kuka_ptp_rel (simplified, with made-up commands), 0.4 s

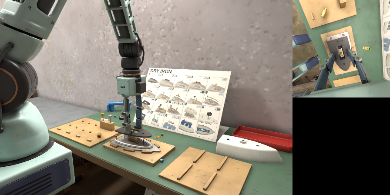R joints 33 25 41 124 -25 39 -68, 418 14 929, 0 1 -100, 100 4 1, 53. Torso joints 369. Base. Camera -108 -480 1204, 75 62 -23, 63 -78 -2

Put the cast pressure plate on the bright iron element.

PTP_REL {A1 -1.38, A2 1.64, A3 -1.54, A4 0.39, A5 -1.89, A6 -1.80, A7 1.59}
GRIP(43.4)
